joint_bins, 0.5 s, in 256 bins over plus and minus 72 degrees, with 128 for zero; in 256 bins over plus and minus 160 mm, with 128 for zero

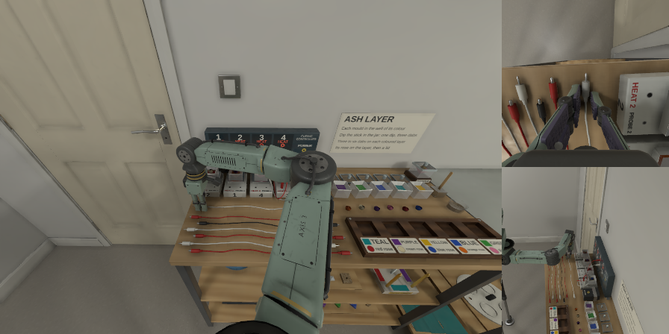R joints 28 102 -93 99 102 -83 -17, 708 202 819, 0 3 -100, 100 -5 0, 17. Torso joints 599. Base. Camera 243 2 1344, 81 1 -59, 2 -100 0

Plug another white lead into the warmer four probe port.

128 128 128 128 128 128 128 1 128 128 128 128
